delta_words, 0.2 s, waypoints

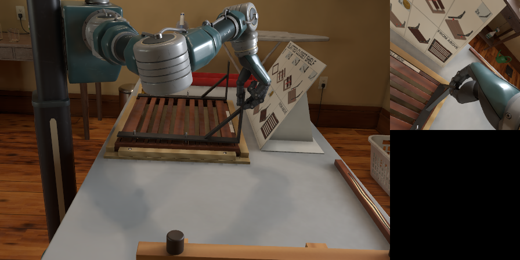R 145 306 962, -34 94 -1, 94 34 3, 0, tips 15 39 124, 23 55 125, 6 55 125, -10 43 56, -22 42 51. Base. Camera 464, 2 38 93, 100 -5 0

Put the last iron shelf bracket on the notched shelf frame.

R left 3 down 6 tipaway 0 close 1t504538478i496480490m499479487r500499500l501500500 B500500500
